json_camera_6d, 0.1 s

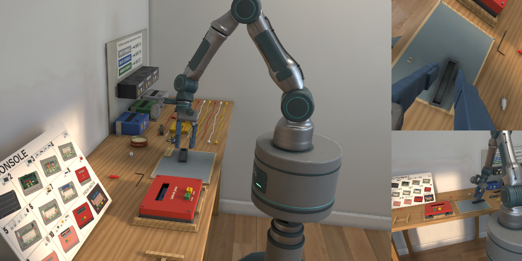R -65 60 1561, -10 99 -7, -99 -11 -12, 38. Base. Camera 660, 4 -94 -35
{"arm": {"position": [-0.065, 0.060, 1.561], "rotation": [0.128, -0.059, -0.990, -0.986, -0.112, -0.121], "gripper": 0.038}, "base": [0.000, 0.000, 0.000]}

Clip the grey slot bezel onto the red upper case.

{"arm": {"position": [-0.065, 0.052, 1.565], "rotation": [0.090, 0.111, -0.990, -0.989, -0.110, -0.102], "gripper": 0.038}, "base": [0.000, 0.000, 0.000]}
